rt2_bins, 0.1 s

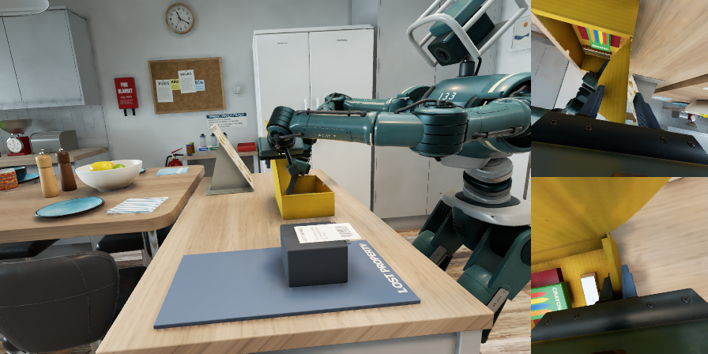R 539 -172 24, 35 1 -94, 1 -100 0, 9. L 588 40 168, 0 -81 -58, 100 0 -1, 52. Base. Camera 658 887 328, -3 -97 -23, -100 5 -6

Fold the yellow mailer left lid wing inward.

0 128 128 128 128 128 128 255 127 128 128 128 128 129 228 128 128 128
